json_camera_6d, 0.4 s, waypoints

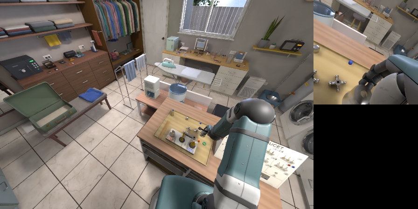R 405 240 894, -16 58 80, 66 -54 52, 38, tips 15 18 124, 24 70 126, 6 71 126. Base. Camera 941, 0 -70 -72
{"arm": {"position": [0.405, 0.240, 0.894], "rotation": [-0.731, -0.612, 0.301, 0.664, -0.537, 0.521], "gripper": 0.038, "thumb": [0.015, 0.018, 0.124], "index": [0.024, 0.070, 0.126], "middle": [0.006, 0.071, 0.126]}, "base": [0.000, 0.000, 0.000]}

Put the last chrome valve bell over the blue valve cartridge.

{"arm": {"position": [0.328, 0.256, 0.830], "rotation": [-0.794, -0.556, 0.246, 0.582, -0.580, 0.570], "gripper": 0.023, "thumb": [0.016, 0.032, 0.122], "index": [0.023, 0.064, 0.125], "middle": [0.006, 0.063, 0.123]}, "base": [0.000, 0.000, 0.000]}
